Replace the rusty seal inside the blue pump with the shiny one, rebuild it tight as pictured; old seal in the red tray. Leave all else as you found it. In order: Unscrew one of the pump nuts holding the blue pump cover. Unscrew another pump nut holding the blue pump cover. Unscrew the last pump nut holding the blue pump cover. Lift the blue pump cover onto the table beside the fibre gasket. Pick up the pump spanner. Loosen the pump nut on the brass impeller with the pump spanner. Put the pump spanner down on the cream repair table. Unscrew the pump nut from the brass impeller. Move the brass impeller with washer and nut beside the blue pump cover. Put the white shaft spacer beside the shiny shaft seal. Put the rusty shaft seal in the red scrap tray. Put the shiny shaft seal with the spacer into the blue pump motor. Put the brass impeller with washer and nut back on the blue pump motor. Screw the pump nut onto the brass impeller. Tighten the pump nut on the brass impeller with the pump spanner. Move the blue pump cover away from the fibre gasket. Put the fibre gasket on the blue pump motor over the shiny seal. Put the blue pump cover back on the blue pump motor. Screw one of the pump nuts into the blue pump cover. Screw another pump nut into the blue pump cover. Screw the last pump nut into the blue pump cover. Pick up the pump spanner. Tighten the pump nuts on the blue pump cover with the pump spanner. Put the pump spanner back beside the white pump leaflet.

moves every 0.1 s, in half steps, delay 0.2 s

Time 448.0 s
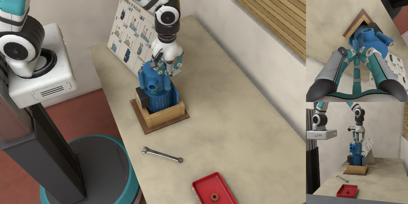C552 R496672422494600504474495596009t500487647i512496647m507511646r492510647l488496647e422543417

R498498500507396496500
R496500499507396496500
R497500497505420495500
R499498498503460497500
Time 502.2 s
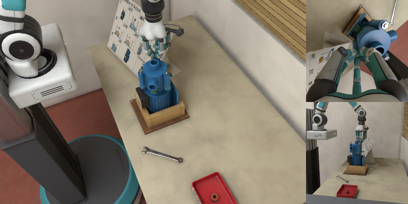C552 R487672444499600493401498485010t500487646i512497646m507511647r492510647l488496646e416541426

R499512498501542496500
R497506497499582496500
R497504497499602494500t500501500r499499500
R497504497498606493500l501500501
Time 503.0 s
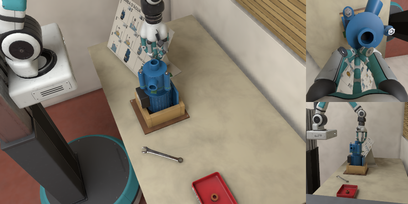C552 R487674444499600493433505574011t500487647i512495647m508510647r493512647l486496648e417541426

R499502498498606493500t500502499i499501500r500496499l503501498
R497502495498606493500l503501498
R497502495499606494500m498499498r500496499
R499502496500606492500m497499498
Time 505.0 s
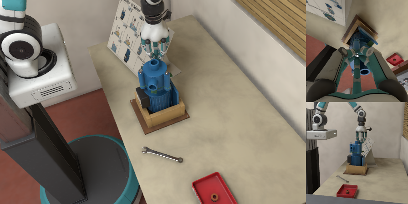C552 R487674444499600493497493400009t500487647i514496647m508511647r493510646l488496647e417541426

R499502498500606492500t500503498i496503497r501496498
R499504498498598493500i496503497
R497504497499560496500t500503498l505500498
Ri496502498m495498498
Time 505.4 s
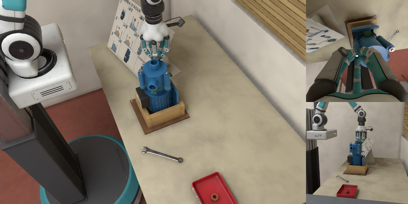C552 R487674444499600493428495431009t500487647i513496647m508509646r494511647l487496647e417541426

R497504495500504500500r501496498
Rt500504498l506499497
R499502498m495498498r501496498
R499494498i495502498
R499488496500490500500m496498498r501496498l506499497
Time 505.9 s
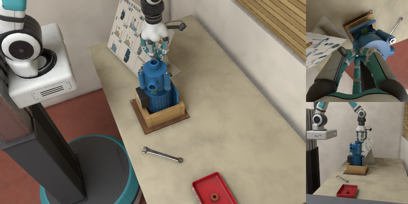C552 R487674444499600493417496444009t500487647i513496646m507509646r493510646l487497647e417541426

R497488495501454504500m497499498r501499499
R497494497501416506500t500501500i500499500m501500500r500501500l501500500
R500498500501398506500t500499500i501499500l500501500
R499498498502396507500r501501500l499501500
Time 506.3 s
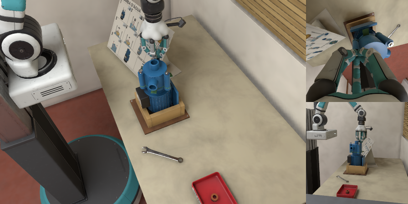C552 R487672444499600493432494427007t500488646i511497646m505510646r492509646l489495646e416541426

R499498498502396507500m501500500r501500500
R499498498502396507500
R499498498501396506500
R499498498501396506500
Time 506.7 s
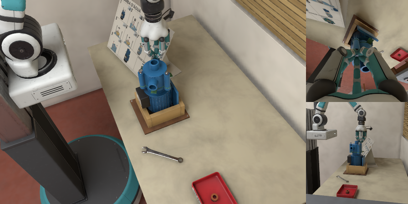C552 R487672444499600493503493400009t500487646i512496646m507510646r492510647l488496647e416541426

R499500498501396506500
R499500498502396509500
R499498498502394509500
R500498498502394507500
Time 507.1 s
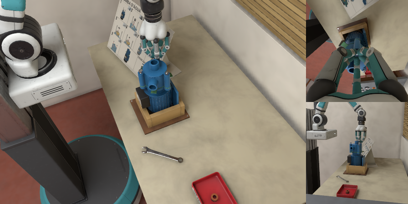C552 R487672444499600493573496431009t500487646i512496646m507510647r492510647l488496646e415541426

R499498498501396506500
R499498498501396506500
R498498500501396506500
R499498498502396509500
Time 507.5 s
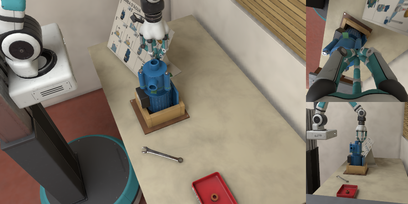C552 R487672444499600493600501503009t500487646i512496646m507510647r492510647l488496646e416541426

R499498498502396509500
R499500498501396506500
R499500498501396506500
R499498498501396506500
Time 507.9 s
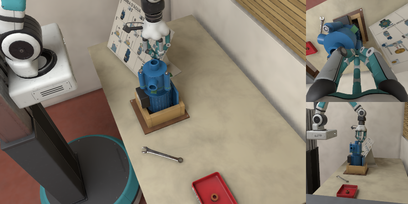C552 R487672444499600493569506572009t500487646i512496646m507510647r492510647l488496646e416541426

R499498498502396507500
R496498499502394507500
R499498498501396506500
R499498498501396506500
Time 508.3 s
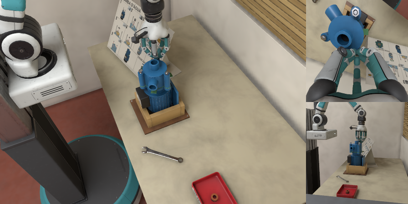C552 R487672444499600493498507600009t500487646i512496646m507510647r492510647l488496646e416541426

R499498498500396508500
R499498498500396508500
R499500498502396507500
R499500498502396507500
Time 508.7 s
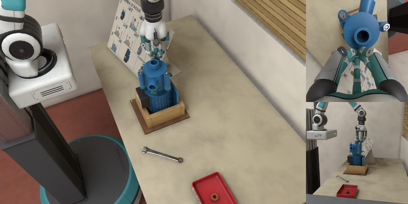C552 R487672444499600493429504570009t500487646i512496646m507510647r492510647l488496646e416541426

R499498498502396507500
R499498498501408506500
R499498498501446502500
hold
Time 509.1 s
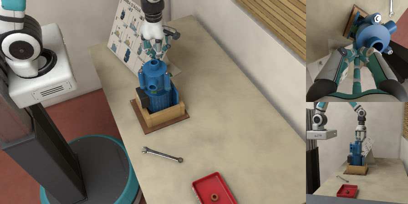C552 R487672444499600493400499501009t500487646i512496646m507510647r492510647l488496646e416541426

R499498498500498500500
hold
hold
R499508498
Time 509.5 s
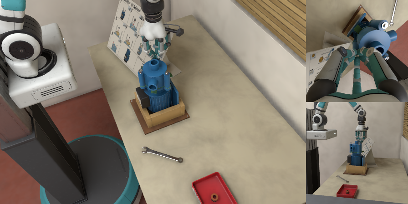C552 R487672444499600493401498485009t500487646i512496646m507510647r492510647l488496646e416541426

R499514498t500501500i499500500m499499500r501499500l501500500
R499510498t500504500i496501500m497496500r503496500l505501500
R497504497t500499500r500499500l500500501
Rt500500499i499500499m499498499r501498499l501500499
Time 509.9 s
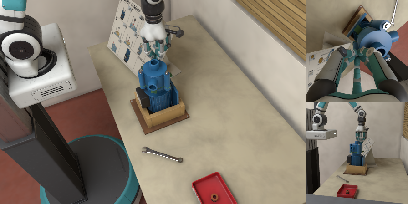C552 R487674444499600493401498485009t500487646i512496646m507511647r493511647l488496646e417541426

R497506497500508500500t500506496i492503494m495493494r505493494l508503494
R499506498500544498500i493503495r505493495l508503495
R499506498499582496500t500506498
R499506496498602493500m495496497l507501497
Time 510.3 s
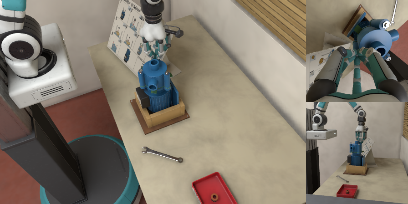C552 R487674444499600493400499491007t500488646i510496646m507508646r494509646l489496646e417541426

R497508495498606493500m496496497
R497508495499606494500t500504498i494503497m495495497r503494497l506501497
R497508495499606494500t500505497i493503496m494494496r504493496l507502496
R497508495499606494500t500506496i492504495m493493495r504492495l508502495
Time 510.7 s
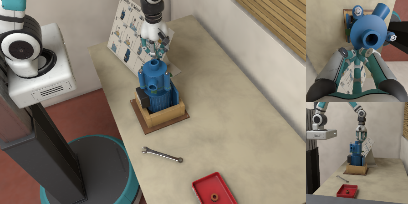C552 R487673444499600493420504560002t500490646i509496645m506507645r496508645l491498645e417541426

R497508495498606493500i491504494m493492494r505491494l509502495
R497508495498606493500t500507496i490505493m491492493r505490493l511502493
R497508495499606494500i488506492m491491492r506489492l513501492
R497508495499606494500t500508495m490490491r506487491l514502491
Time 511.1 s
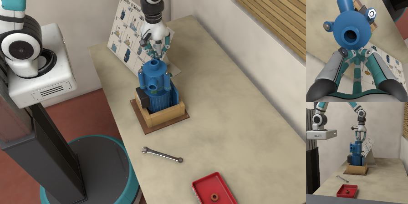C552 R487673444499600493486507599002t500491645i508495645m507506645r497508645l491499645e416541426

R497508495499606494500t500509495i486506491m489490491r506486491l515503491
R495508495498606493500t500510494i485506490m488488490r507486490l516503490
R495510495499608496500t500511493i483507488m487487488r508485489l516503489
R495510495499608496500i482507487r508484488l517503488
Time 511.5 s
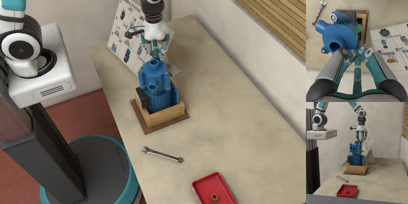C552 R487673444500600494559505580002t500491645i509496645m507506645r497508645l491499645e416541426

R495510497499606494500t500512492i481508486m486485486r509484487l518504487
R495510497498606493500t500511493i480508486r510483487l519505487
R495510497499606494500t500509495i484508489m486489489r507485490l516503490
R495510497499606494500t500508495i485508489m487489489r506486490l515502490
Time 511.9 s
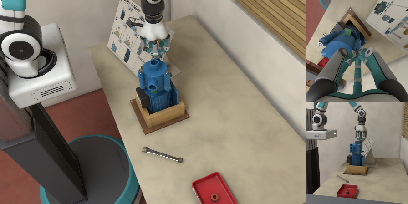C552 R487673444500600493599501515001t500492644i509495645m509504645r498508644l491500644e416541426

R495510497499608494500t500509494i483508488m486488488r506485489l516501489
R497510497499608496500r506484489l516501489
R497510497499606496500t500505497i488505492m490492492r502489493l509501494
R499510498499606494500t500494503i501501501m498505502r493501503l495496503
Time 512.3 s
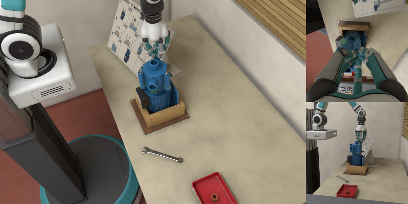C552 R487673444500600493581496441001t500493644i510495645m508505645r500509644l493500643e416541426

R497510497498606493500t500500501i495504497m493499498r498495499l502498500
R497510497498606493500t500502499i493505496m492497497l504499499
R496510499499606494500
R499508498499606494500r501492497
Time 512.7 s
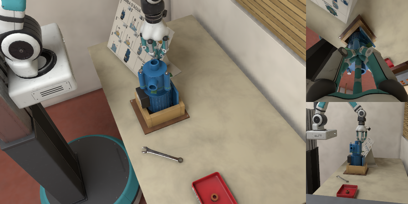C552 R487673444499600493516493402005t500490645i512494647m509507647r497510645l492500643e417541426

R499508498499606494500
R499510498498606493500
R499510498498596493500i496502498m496497497r501494497l502499499
R499510498499558496500t500501499i499501499m499499499r500498499l501500500
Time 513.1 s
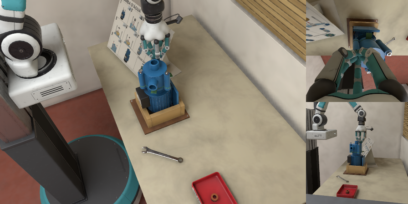C552 R487673444499600493442494419004t500491645i509495645m508507646r497511646l493500643e417541426

R497508495500522498500t500499500i501501500m501501500r499501500l498499501
R497508495t500498500i502500500m501503500r498501500l497499501
Rt500498500m501503500r497501500
Rt500499500
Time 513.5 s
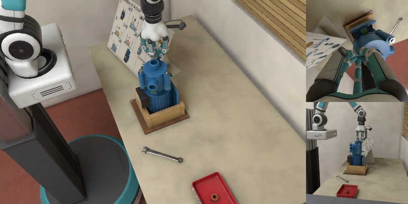C552 R487673444500600493417496445007t500490645i511496646m509507646r496512646l493499643e416541426

Rl496499502
Ri500499500l495499503
hold
Rl494498504
Rm501500500
R499502496l493498505
R497484495t500500501
R497466497500496502500t500496502i500501501m498500501r499497500l490495506
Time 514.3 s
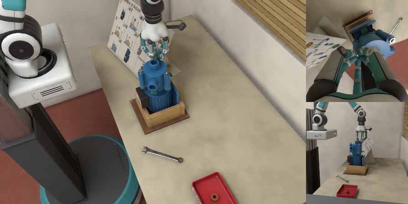C552 R487674444500600493417496445010t500489645i512495646m509510646r494513647l492499642e416541426

R497466497500484502500t500498501i499501500m498500500r499497499l498497502
R495478495501466502500t500509495i485506491m489488491r508485491l515503492
R492488490501442502500t500501501i499501500m498499500r500498500l502500500
R491492487501422504500t500501501i500501500m500501500r500500501l501500500
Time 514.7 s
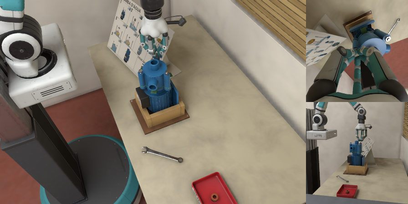C552 R487669444499600493420495440011t500486646i513495647m508510647r493511646l485496647e413540425

R491492485503410505500t500508495i488505492m492489492r507490492l512504492
R489492485503402505500t500501500i499501500m499499500r500500501l501501500
R489492485501400504500t500502499i497501498m498497498r502498498l503501498
R489492487501400504500i498501499m498498499r502498499l502501499
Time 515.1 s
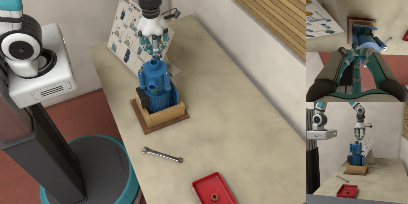C552 R485667442500600494462494408005t500489646i510497646m507509646r494508646l489496646e410539424

R489492487501400502500t500500501i500500501m499500500r500500501l500500501
R489492487501400502500t500501499i499501499m499499499r501499499l501501499
R489492485501400504500t500503499i496501498m497496498r503497498l504501498
R489494485501400504500t500501500i499500500m499499500r501500500l502501500
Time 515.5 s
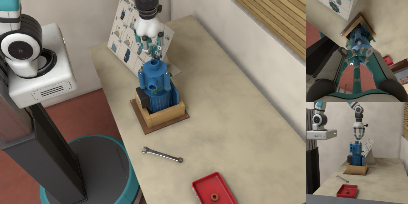C552 R483665440501600495535495406006t500488646i511496646m507509646r493509646l488496646e406538422

R489496487500400502500
R489496487500400502500
R489494485500398502500
R489496485500398502500
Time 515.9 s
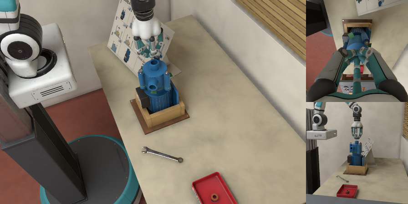C552 R481664437502600497589497455008t500488647i512496647m507510647r493510647l488496647e403537421

R489496487500400502500
R489496487498400500500
R489496487498400500500
R489496487498400500500
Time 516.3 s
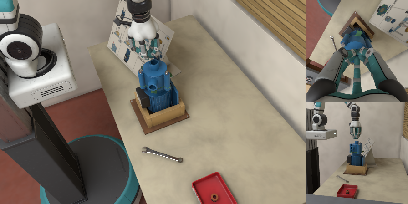C552 R479663434503600498596498528008t500488647i512496647m507510647r493510647l488496647e400536420

R491494485498400500500
R489496485498400500500
R489496487496400499500
R489496487496400499500
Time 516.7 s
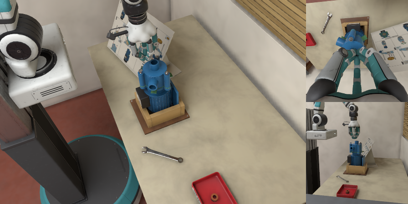C552 R477663432504600499551498586008t500488647i512496647m507510647r493510647l488496647e396536418

R489496487496400499500
R489496485496400499500
R491496485496400499500
R491496487497400497500
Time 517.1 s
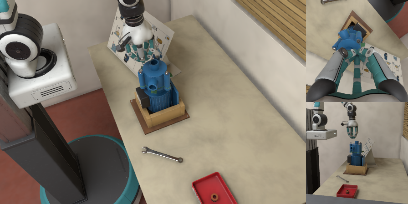C552 R475662429505600500479501598008t500488647i512496647m507510647r493510647l488496647e393535418

R489496487497402497500
R491496487497410497500
R492496490497422497500
R494496492497444497500
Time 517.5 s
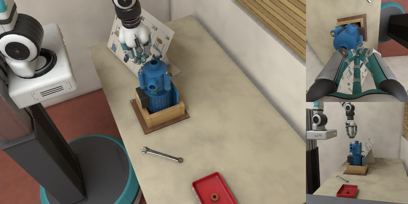C552 R473661427506600502419504558008t500488647i512496647m507510647r493510647l488496647e390535417

R496498493499464498500
R497500495498478500500
R499500498500488500500
R500498500500494500500
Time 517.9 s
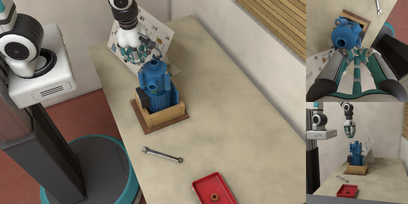C552 R471661425507600503402506518008t500488647i512496647m507510647r493510647l488496647e388535417

hold
hold
R499500498
hold
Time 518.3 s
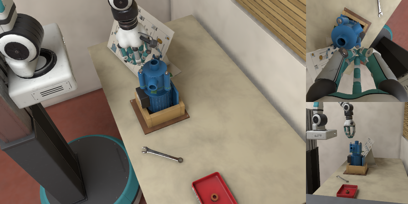C552 R471661425507600502401506512008t500488647i512496647m507510647r493510647l488496647e388535417

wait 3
R500500498
hold
hold
R500526498500504500500
R502552500502508500500
R502558500502506500500
R500546498500510500500
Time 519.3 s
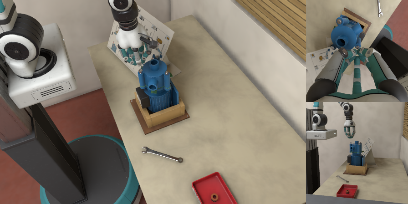C552 R471663425507600502401506513008t500488647i512496647m507510647r493510647l488496647e390535417

R499526498502544500500
R498508500506582501500
R499504498508602502500i498501499r500498499
R500504498507606504500t500502499l502500499
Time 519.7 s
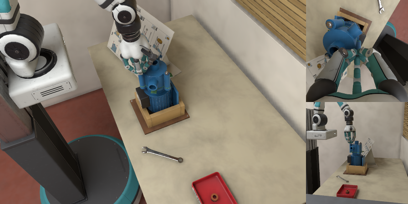C552 R472672425506600502404505529009t500488647i512496647m508510648r493510647l488496647e398536418

R500502498505606503500r500497499
R500502500505606503500i497501499m497498498l503500498
R500504500508604502500t500502499
R500504498508604502500m497497498r501497499
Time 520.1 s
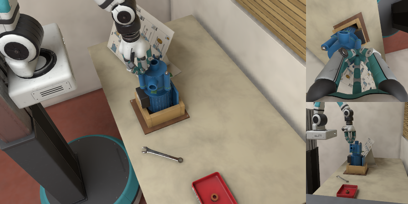C552 R472672425506600503451501587009t500488647i512496647m508510648r493510647l488496647e398536418

R500502498507606504500t500503499i496502498r501497499l503501499
R500502500507606504500
R500504498507606504500m496497498r501496499
R500504498507606504500t500504498i496502498r501496498l504501498
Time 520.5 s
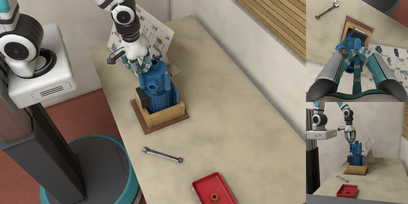C552 R472672425507600503526496597008t500488647i512496647m508510647r493510647l489496647e398536418

R500504498507606504500i495502497
R500504498506606501500m496496497
R500504500506606501500t500504498r501496498
R500504500508604502500m495496497l504501498
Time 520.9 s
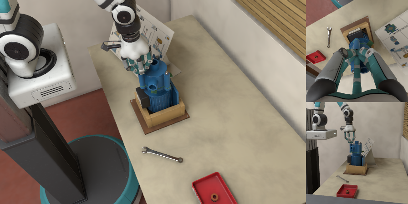C552 R472672425506600503586493550008t500488647i512496647m508510647r493510647l489497647e398536418

R500504498507604504500i494502497r501496498
R500504498507606504500
R500504498508606502500t500504497r502496498l505501498
R500504498508606502500r502496498
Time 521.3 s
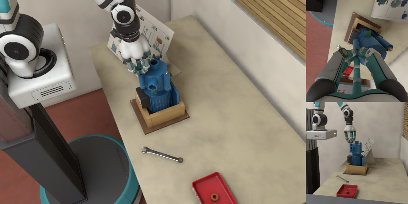C552 R471672425506600502597494475007t500488647i511496647m507509647r493509647l489497647e398536418

R500504498508606502500
R500504498507606504500t500505498m495496497
R500504498507606504500r503496498
R500504498508606502500
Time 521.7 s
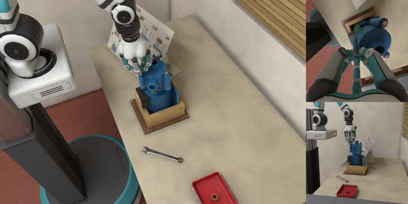C552 R472673425507600502551499414007t500488646i511496647m507509647r493509647l489496647e398536418

R500504498508606502500i497501498
R500504498507604504500i499501499l506501497
R500504498505604503500i499500500
R500504498506606501500i499500500r504496498
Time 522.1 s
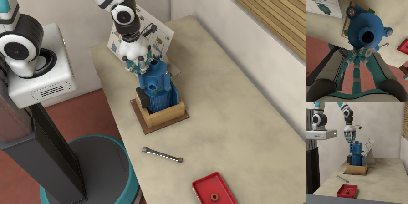C552 R472672425507600503475504403006t500489646i511496647m506509647r493509647l489497647e398536417

R500504500508606502500
R500504498507596504500m496496497
R500504498503558503500r505496497l503500498
R500504498500520500500l501500499
